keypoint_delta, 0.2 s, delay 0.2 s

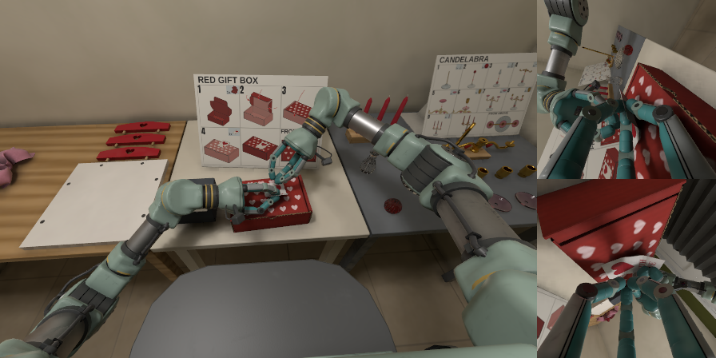R 25 454 401, -58 68 -46, -34 -71 -61, 4, tips 0 -10 147, 9 5 147, -9 5 147. L 15 463 347, 94 26 23, 1 65 -76, 0, tips 0 7 147, 5 -4 146, -6 -4 146. Base. Camera 561, 0 76 66, 100 0 0

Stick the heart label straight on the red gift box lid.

R491523495502503504499497499t500500500i500500500m500499500 L500501503500501495500503497t500490495i489508493m511507493 B500500500
